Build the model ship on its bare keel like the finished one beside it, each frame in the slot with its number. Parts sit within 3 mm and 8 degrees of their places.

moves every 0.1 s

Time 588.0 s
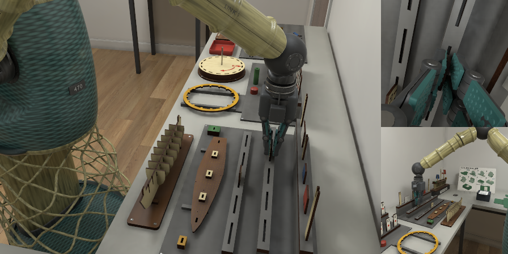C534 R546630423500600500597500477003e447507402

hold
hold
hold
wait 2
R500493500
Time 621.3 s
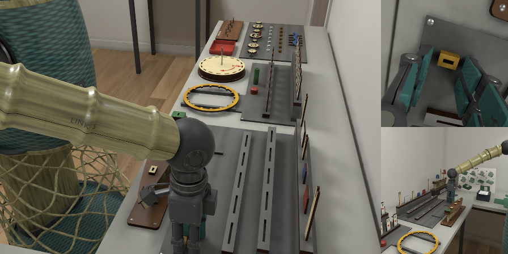C534 R496643363499600500523500597040e392528340

hold
R500499500500500501461
hold
R500500501500500500500
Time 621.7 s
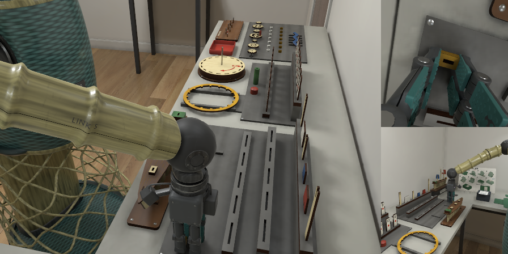C534 R496643363499600500523500597021e393528340

R500500501
hold
hold
R500493500e497501499
R499485501
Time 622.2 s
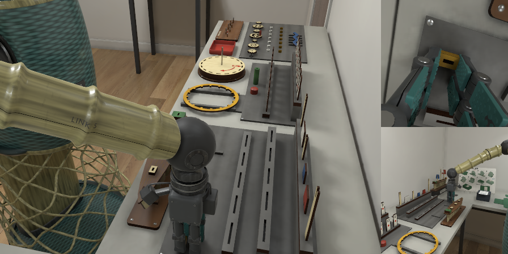C534 R496642363499600500523500597021e392528339

R495472505
R489462512e481483504
R480459520e475482504
R474463526e472482505
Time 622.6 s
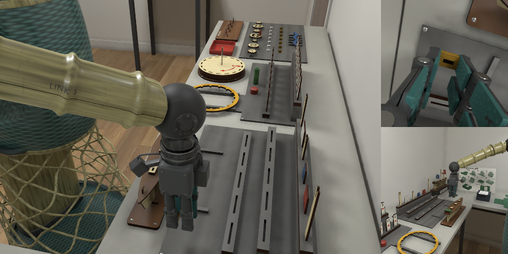C534 R491627368499600500523500597021e384522341

R472471528e473484506
R473479528e477487505
R476488524e483491503
R481495519e488495501
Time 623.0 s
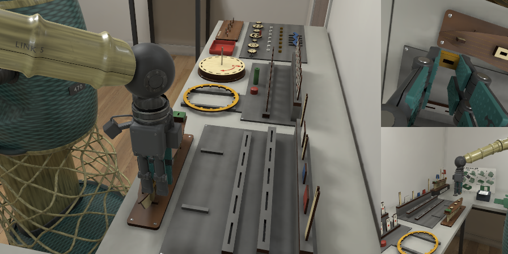C534 R479618380500600500523500597021e373516343

R489503512
R496509506
R499510502
R500508500
